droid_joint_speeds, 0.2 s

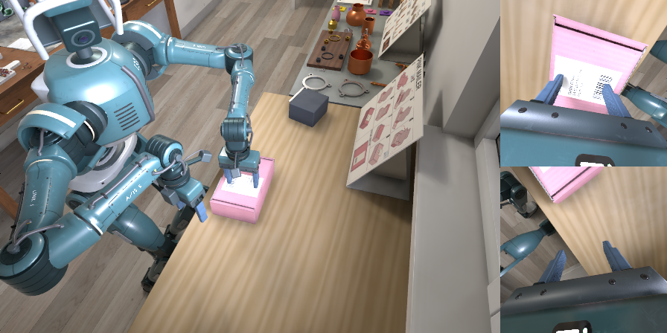R joints 96 65 -90 134 91 -91 2, 345 -228 171, 10 0 -100, 91 -39 9, 70. L joints 85 8 -94 89 83 -85 -10, 427 -42 83, 3 0 -100, -100 4 -3, 74. Torso joints 331. Base. Camera 637 -658 862, -19 65 -74, 97 23 -5

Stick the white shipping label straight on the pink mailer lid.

[-0.01, 0.00, -0.01, -0.02, 0.00, 0.01, -0.02, 0.37, -0.07, -0.02, -0.03, -0.08, -0.02, 0.04, -0.06, 0.33, 0.000, 0.000, 0.000, 0.00]
